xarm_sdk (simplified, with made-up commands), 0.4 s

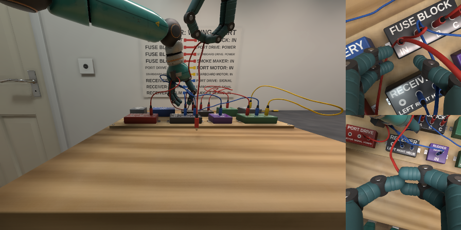R 508 -77 236, 41 14 -90, 28 -96 -2, 0, tips 0 -7 129, 12 3 130, -12 3 131. L 664 -44 76, 32 -23 -92, -49 -87 5, 26, tips 0 22 145, 12 -22 147, -12 -21 147. Base. Head 0 13. Camera 190 0 125, 98 0 -22, 0 -100 0
right.set_servo_cartesian([508.0, -77.0, 236.3, -178.6, -25.3, 15.5])
right.set_gripper_position(0)
right.move_thumb(0.0, -7.0, 129.0)
right.move_index(11.5, 2.8, 130.0)
right.move_middle(-11.5, 3.0, 130.8)
left.set_servo_cartesian([664.0, -44.0, 76.4, 177.2, -23.0, -28.0])
left.set_gripper_position(177)
left.move_thumb(0.0, 22.2, 145.4)
left.move_index(11.5, -21.5, 146.9)
left.move_middle(-11.5, -20.8, 146.7)
base.move(0.0, 0.0, 0.0)
head.move(0.0, 12.5)

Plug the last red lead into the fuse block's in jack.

right.set_servo_cartesian([508.1, -77.4, 235.7, -178.7, -25.3, 15.5])
right.move_thumb(0.0, -2.8, 126.2)
right.move_index(11.5, 0.4, 128.4)
right.move_middle(-11.5, -1.1, 128.5)
left.set_servo_cartesian([645.5, -33.6, 92.8, 177.1, -22.8, -28.0])
left.move_thumb(0.0, 22.1, 145.4)
left.move_index(11.5, -21.4, 147.0)
left.move_middle(-11.5, -20.7, 146.1)
base.move(0.0, 0.1, 0.0)
